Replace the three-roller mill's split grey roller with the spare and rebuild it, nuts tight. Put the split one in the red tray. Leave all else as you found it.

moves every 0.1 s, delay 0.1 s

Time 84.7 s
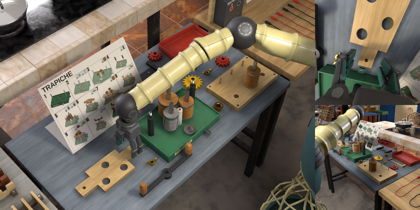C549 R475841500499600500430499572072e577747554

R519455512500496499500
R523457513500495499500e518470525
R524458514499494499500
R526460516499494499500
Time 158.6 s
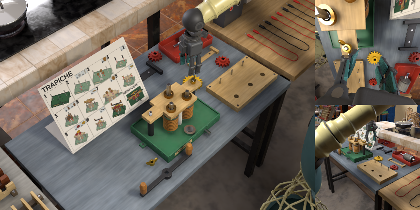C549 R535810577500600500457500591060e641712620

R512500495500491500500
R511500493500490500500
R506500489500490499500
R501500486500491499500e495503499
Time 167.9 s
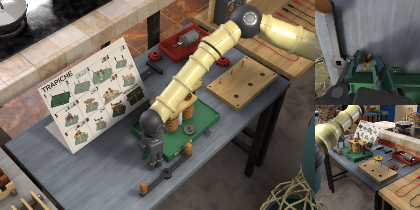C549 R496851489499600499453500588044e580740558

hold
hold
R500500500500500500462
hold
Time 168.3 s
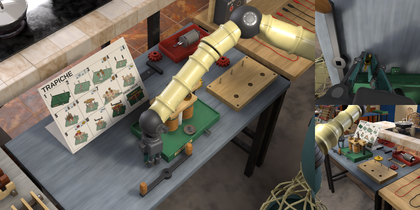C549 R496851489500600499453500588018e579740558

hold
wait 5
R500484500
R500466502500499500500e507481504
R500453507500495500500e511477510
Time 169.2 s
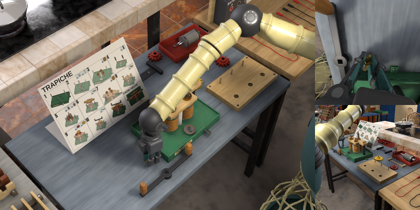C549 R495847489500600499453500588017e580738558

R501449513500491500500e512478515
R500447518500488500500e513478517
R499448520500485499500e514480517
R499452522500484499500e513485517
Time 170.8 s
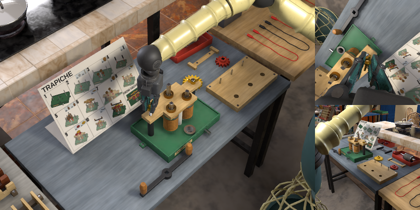C549 R495804519500600500406500535017e595724581

R499502500
R500504499
R500505499
R500505500
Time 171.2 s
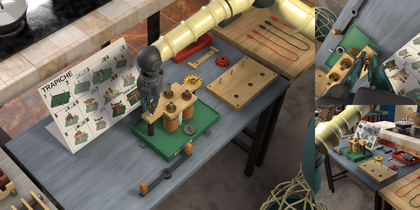C549 R495805519500600500406500535017e595725581

R500506500
R500506500
R500505499
R500504499
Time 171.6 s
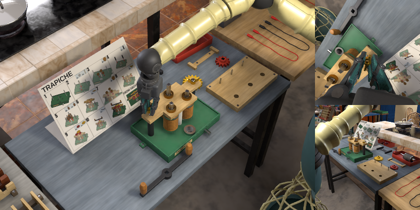C549 R494808519500600500406500535017e594726581

R500505500
R500507500
R500507500
R500504500
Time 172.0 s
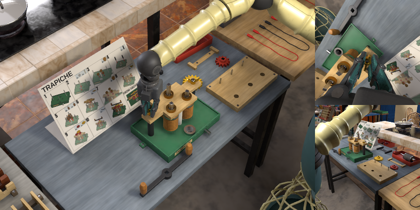C549 R495811519500600500406500535017e594727581

hold
R499501500
hold
hold
R500500500
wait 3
R500500500500500500540
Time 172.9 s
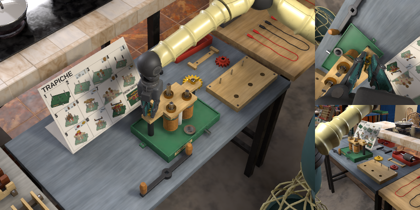C549 R495811519500600500406500535017e594727581

R500500500500500500540
R500500500500500500540
R500500500500500500528
hold
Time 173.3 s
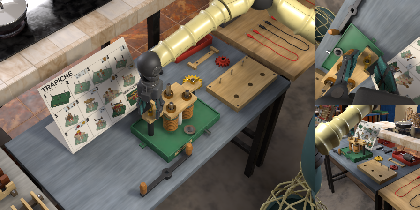C549 R495811519500600500406500535059e594727581

hold
R495498495
R484494483
R473493477
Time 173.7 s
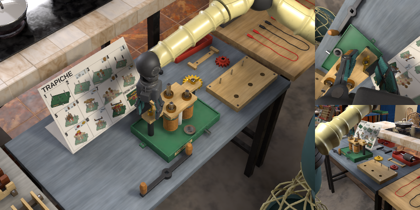C549 R493811517500600500406500535059e593727580

R467496483e481514470
R469499500e485517480
R478501519e494513496
R489500532
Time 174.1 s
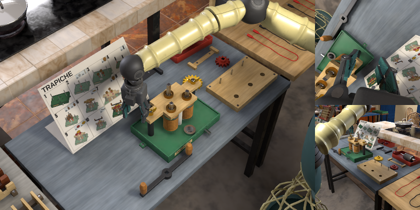C549 R480809514501600500406501535060e586732568

R502500537
R512500537
R521500532e519492533
R526499521e521491532
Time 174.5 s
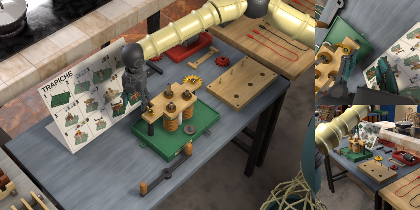C549 R482809529500600500406500535059e589732576

R530499503e518488523
R527500485e511488509
R514500470e499494493
R500500463e489499480
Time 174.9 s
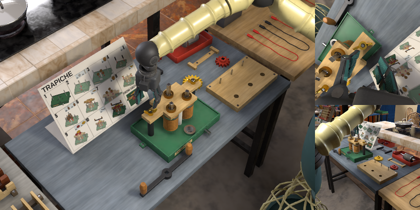C549 R493809528500600500406500535058e596728586

R490500461e484502472
R482500464e482508470
R474500476e481513470
R470501493e484515476
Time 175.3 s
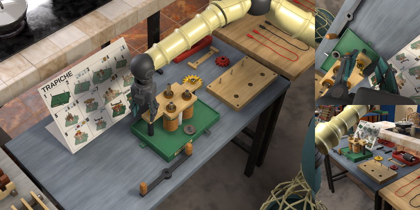C549 R488809513501600500406500535060e590728575

R473501511e491514489
R482500526
R496499535
R509499538
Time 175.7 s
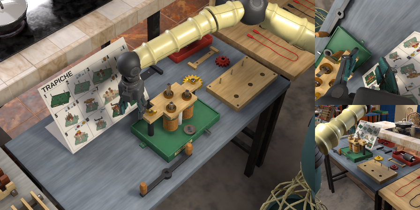C549 R478810519501600500406501535060e585734569

R517500537500500501500e518493534
R523500527e520492533
R530500510e520488527
R530500492e514487515
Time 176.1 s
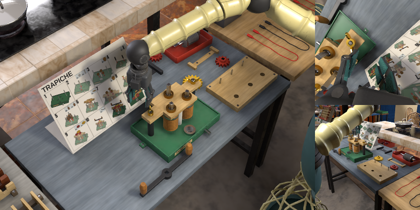C549 R487810532500600499406500535059e593731582

R519499476e503491499
R506499466e493497485
R494500461e486501475
R486500462e482506470
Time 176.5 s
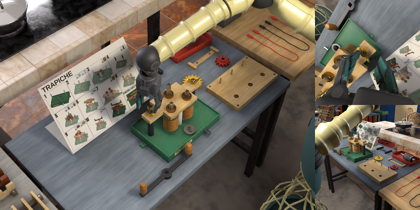C549 R493810522500600500406500535058e595727583

R477500470e480510468
R472501484e482514472
R471500504e487514482
R477500521e494512496
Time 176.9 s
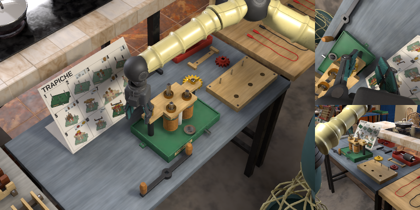C549 R483810512501600500406501535060e587731570

R490500533e503505512
R504500538e511498525
R514500538e516494531
R521500531e519491532
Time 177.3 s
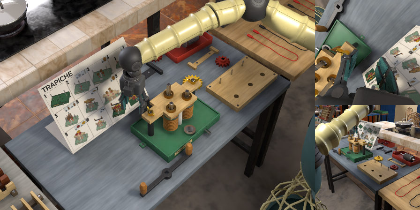C549 R480810526500600499406500535059e587734574

R529500517e520488529
R531499501e517486521
R524499483e508488505
R512500469e497494490
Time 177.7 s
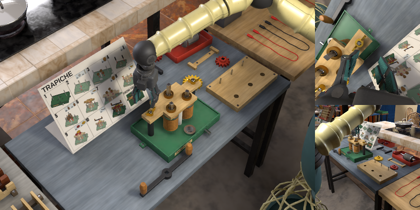C549 R492810531499600500406499535058e596729586

R499500462e488500479
R489500462e483505472
R481500464e480509468
R474500476e481512470
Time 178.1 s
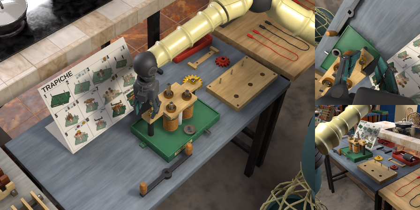C549 R490810515500600500406500535058e592728578

R470500496e484515477
R473501514e490514488
R485500529e500507506
R499500536e508501521
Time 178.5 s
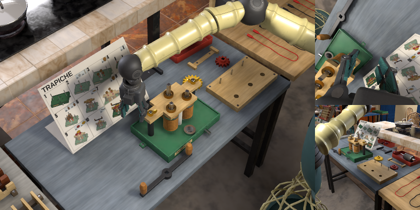C549 R479810516501600500406501535060e585734568

R509500539e514496529
R518500535e517492531
R526500524e520489531
R530500508e519488525
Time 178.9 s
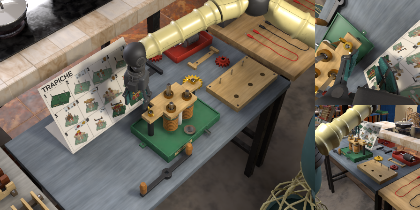C549 R484810531500600499406500535059e590732579

R527499489e512488512
R518499474e502491497
R505499465e492497484
R498501467
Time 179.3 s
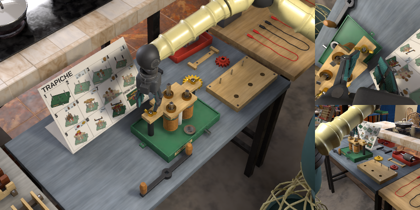C549 R493810525499600500406499535058e596727585

R502505481
R507506497
hold
hold
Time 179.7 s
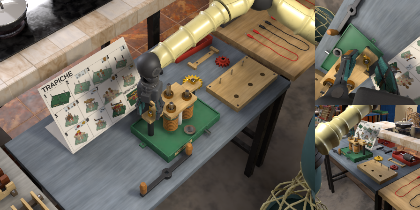C549 R495812519500600500406500535059e594727581

R499500499500500500460
R500501499500500500460
R501500501500500500460
R500500501500500500460
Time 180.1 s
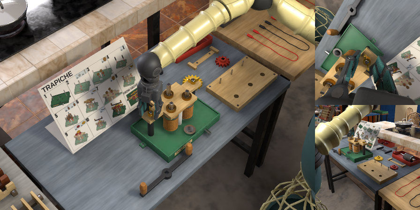C549 R495812519500600500406500535033e594727581

R499500500500500500477
hold
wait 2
R499500500500508500500
R500500500500516500500
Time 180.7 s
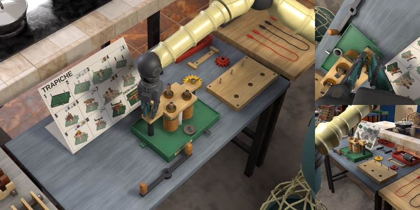C549 R495812519500600499407500536018e594727581

R500500500500518500500e500496497
R500500499500518500500
R500500499500518500500
R500500499500519500500
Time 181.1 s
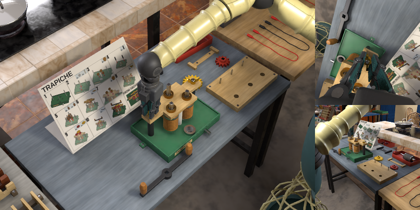C549 R495812519500600500420500560018e594725580

R500500499500519500500e500495496
R500500500500518500500
R500500500500518500500
R500500499500519500500
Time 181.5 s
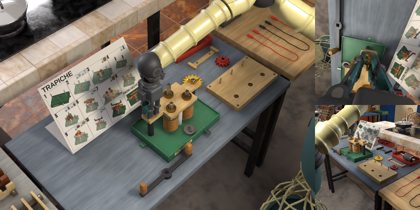C549 R495812519500600500440500580018e595722578

R500500499500519500500e500495496
R500500499500518500500
R500500500500514500500
R500500500500510500500
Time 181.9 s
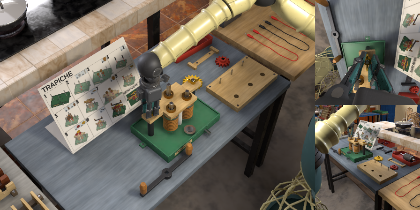C549 R495812519500600500462500592018e595719576

R500500500500508500500
R500500500500499500500
hold
hold
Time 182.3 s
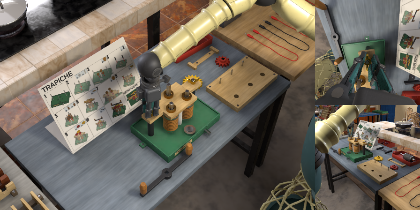C549 R495812519500600500465500594018e595718575

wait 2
R500500500500499500540
R500499500500499500540
R500499500500499500540
R500499500500500500500
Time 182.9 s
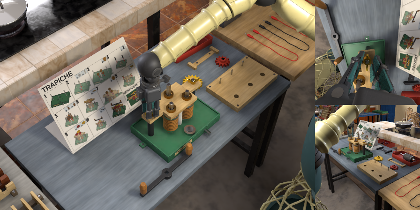C549 R495812519500600500465500594039e595719575

hold
hold
hold
hold
R502489509500499500500
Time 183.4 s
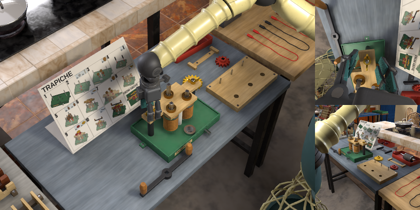C549 R495812519500600500465500594060e595718575

R503478520500497500500
R506474532500496500500e516491521
R509477540500495500492e520494528
R510479545500495500500e522493529
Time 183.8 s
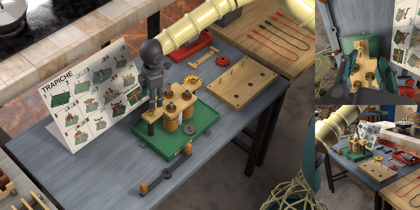C549 R497803529500600500460500592060e599715581

R513480545500494500500e523493529
R516486545500494500500e524496530
R518494546500494499500e525499530
R520505545501494499500e524503530
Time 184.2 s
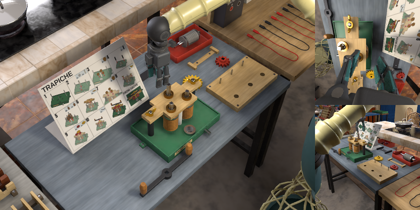C549 R503796549499600499452500588052e610713594

R521514542501494500500e523506530
R522522538500494500500e521509529
R522527535500494500500e520511527
R523530533500495499500e520513526
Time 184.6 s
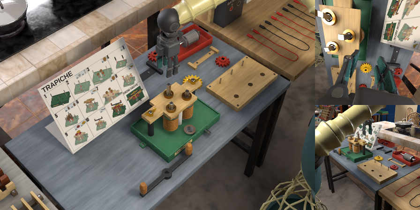C549 R513803567499600500444500583052e621715608

R524531531500495499500e520514525
R525532529500495500500e520513523
R525534528501496500500e520514522
R525535526501496500500e519515521
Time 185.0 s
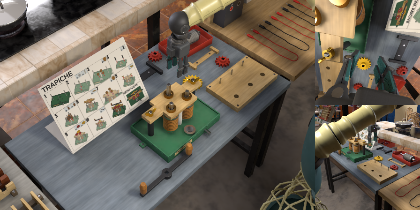C549 R524818581499600500438500578052e630721619

R526535525500495500500e519515520
R527535524500495500500e520515520
R527534522500496500500e519515518
R523529518500497499500e515513514
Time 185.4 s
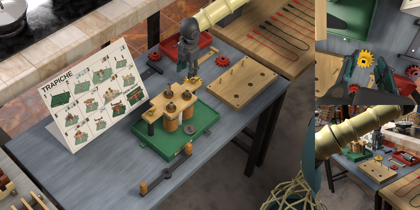C549 R536834592499600500432500574052e639728628

R517521513500498499500e511510510
R509511506500498500500
R503503501
R500500500
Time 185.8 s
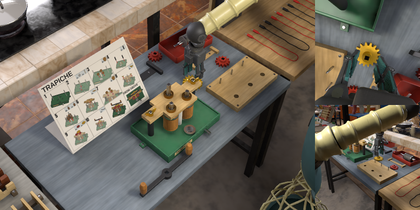C549 R542842597500600500430500571052e645732633

hold
hold
hold
R500508499501501500500
R500515499501502500500
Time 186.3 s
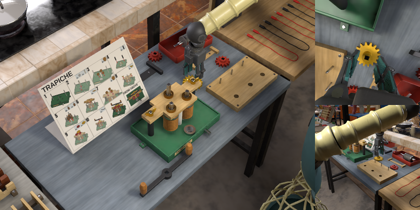C549 R542842597500600500430500572052e645732633

R500514499
R500509500
hold
hold
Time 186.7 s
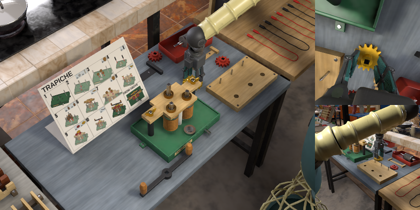C549 R542848596500600500431500573052e643734632

R500500500500500500460
R500500500500500500460
R500500500500500500460
R500500499500500500464
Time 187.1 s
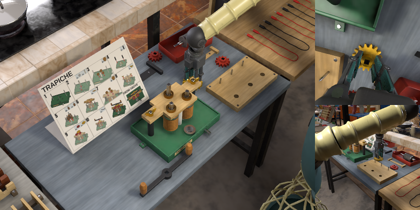C549 R542848596500600500431500573030e643734632

hold
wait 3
R499486498e504496501
R498470497e506489499
R495456491e505481495
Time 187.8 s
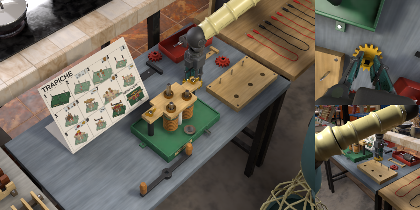C549 R542846596500600500431500573030e643734633

R493450485e502477491
R490450481e498476488
R489452480e496477487
R489452480e496478487
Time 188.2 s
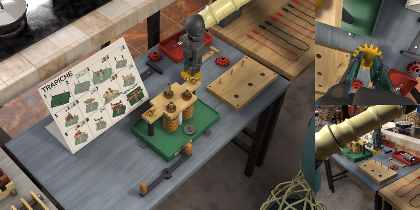C549 R539826591500600500431500573030e644724629

R489453479e495479486
R487456474e491481484
R484461470
R481468466
